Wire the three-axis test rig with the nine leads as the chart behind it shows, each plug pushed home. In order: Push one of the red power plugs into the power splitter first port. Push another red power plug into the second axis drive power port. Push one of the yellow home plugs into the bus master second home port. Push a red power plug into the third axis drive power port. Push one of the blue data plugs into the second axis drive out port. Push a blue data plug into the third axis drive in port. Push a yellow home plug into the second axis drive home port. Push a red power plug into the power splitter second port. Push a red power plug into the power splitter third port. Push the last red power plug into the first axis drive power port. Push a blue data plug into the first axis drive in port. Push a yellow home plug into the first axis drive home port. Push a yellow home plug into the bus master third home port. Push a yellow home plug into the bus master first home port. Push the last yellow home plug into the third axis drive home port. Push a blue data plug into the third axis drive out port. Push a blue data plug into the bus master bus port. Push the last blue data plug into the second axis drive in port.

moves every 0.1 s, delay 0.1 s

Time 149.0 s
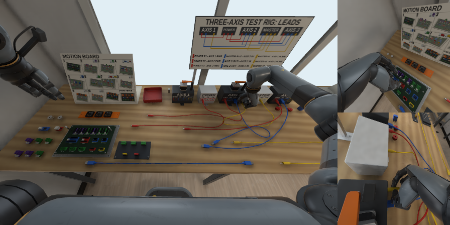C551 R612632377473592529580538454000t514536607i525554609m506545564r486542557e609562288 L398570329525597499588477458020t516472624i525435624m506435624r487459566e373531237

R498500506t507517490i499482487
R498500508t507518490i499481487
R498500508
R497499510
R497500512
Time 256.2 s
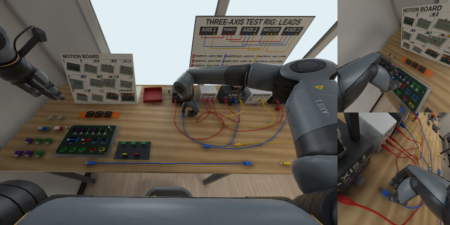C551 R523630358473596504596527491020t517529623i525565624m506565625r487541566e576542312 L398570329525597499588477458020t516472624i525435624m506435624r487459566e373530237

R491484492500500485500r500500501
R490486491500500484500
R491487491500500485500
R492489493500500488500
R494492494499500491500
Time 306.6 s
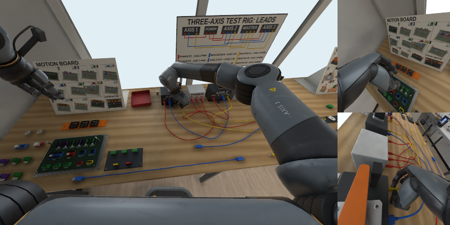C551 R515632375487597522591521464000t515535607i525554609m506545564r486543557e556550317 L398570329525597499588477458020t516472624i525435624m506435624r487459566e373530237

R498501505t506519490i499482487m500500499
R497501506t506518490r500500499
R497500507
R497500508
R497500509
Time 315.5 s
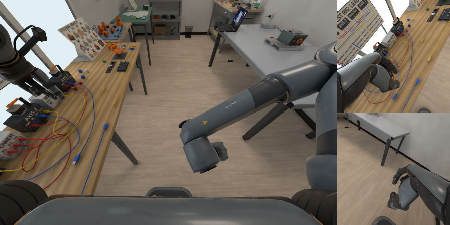C551 R538621297490597524598506519012t517527607i526566609m506543575r487540566e585531306 L398569329525597499588477458020t516472624i525435624m506435624r487459566e373530237

B507501501
B513501501
L500501502 B518501501
B524501500
B529500500
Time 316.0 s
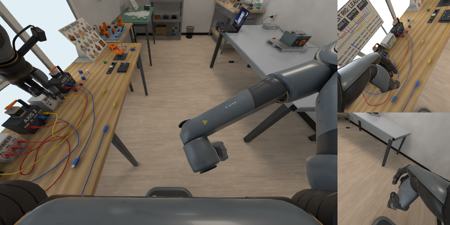C551 R538621298490597524598506519012t517527607i526566609m506543575r487540566e585531307 L398569329525597499588477458020t516472624i525435624m506435624r487459566e373530237

B534500499
B539500501
B544500503
B548500504
B552500504
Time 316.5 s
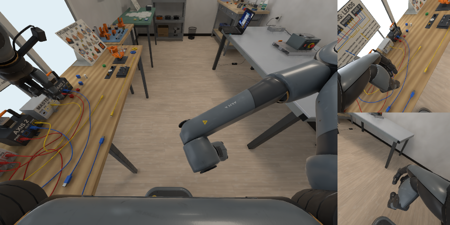C551 R538621297490597524598506519012t517527607i526566609m506543575r487540566e585531307 L398569329525597499588477458020t516472624i525435624m506435624r487459566e373530237

B556500505
B560500506
B563500507
B566500507
B568500508
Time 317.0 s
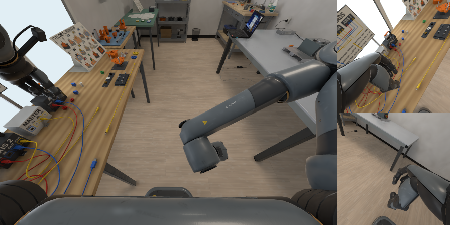C551 R538621297490597524598506519012t517527607i526566609m506543575r487540566e585531306 L398569328525597499588477458020t516472624i525435624m506435624r487459566e373530237

B571501509
B573501510
B574501508
B574500507
B575500508
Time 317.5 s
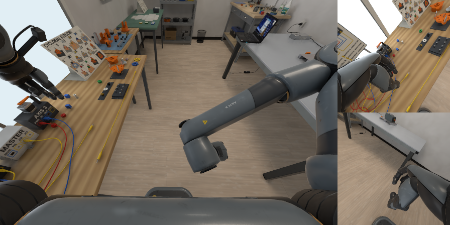C551 R538621297490597523598506519012t517527607i526566609m506543575r487540566e586531306 L398570328525597499588477458020t516472624i525435624m506435624r487459566e373530237

B576501510
B575501511
B574501509
B573500507
B571501508
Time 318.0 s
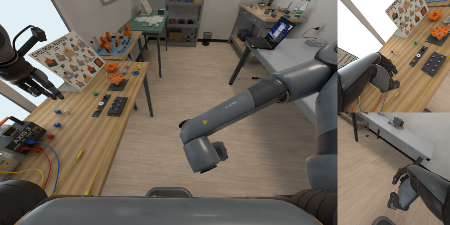C551 R538621297490597523598506519012t517527607i526566609m506543575r487540566e586531306 L398570328525597499588477458020t516472624i525435624m506435624r487459566e373530237

B569501509
B567501509
B565500506
B561500506
B558500507
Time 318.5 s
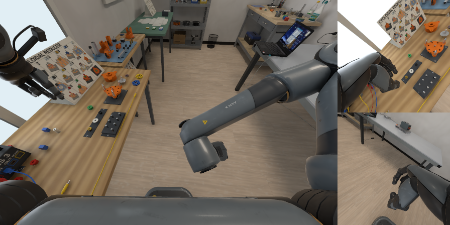C551 R538621297490597523598506519012t517527607i526566609m506543575r487540566e586531306 L398570328525597499588477458020t516472624i525435624m506435624r487459566e373530237

B554500508
B550500507
B545500506
B541500506
B536500505
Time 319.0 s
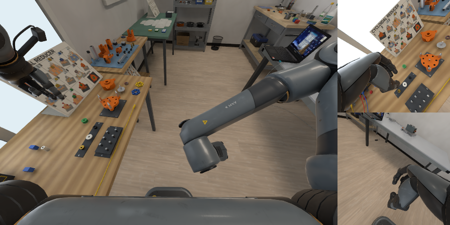C551 R538621297490597523598506519012t517527607i526566609m506543575r487540566e586531306 L398570328525597499588477458020t516472624i525435624m506435624r487459566e373530237

B531500504
B526500503
B521500503
B515500503
B509500502
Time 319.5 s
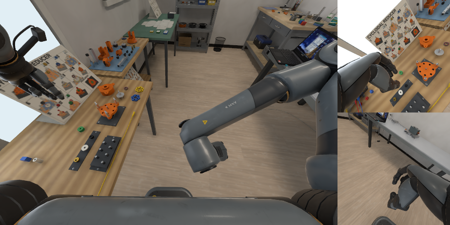C551 R538622297490597523598506519012t517527607i526566609m506543575r487540566e586531306 L398570328525597499588477458020t516472624i525435624m506435624r487459566e373530236

B504500501
B501500503
B500500506
B500500512
B500500517
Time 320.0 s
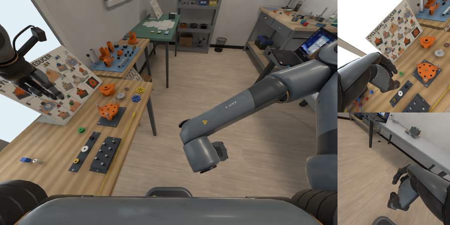C551 R538621297490597524598506519012t517527607i526566609m506543575r487540566e585531306 L398569329525597499588477458020t516472624i525435624m506435624r487459566e373530237

B500500522
L499500499 B500500526
B500500530
B500500534
B500500538
